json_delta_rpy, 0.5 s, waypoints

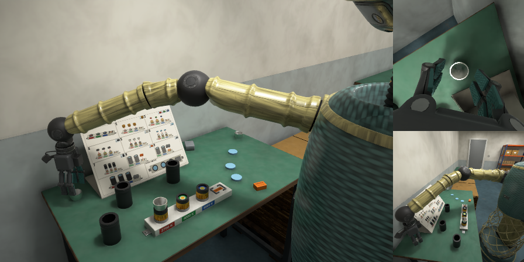R 979 84 863, 0 -1 -100, 41 -91 1, 66. Base. Camera 111 634 1496, 47 -78 -41, -86 -51 0

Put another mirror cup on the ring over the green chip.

{"arm": {"position": {"x": 0.8, "y": -0.8, "z": -29.2}, "rotation": {"roll": 0.3, "pitch": 0.0, "yaw": 0.1}}, "base": {"forward": 0.0, "left": 0.0, "turn_left": -0.1}}
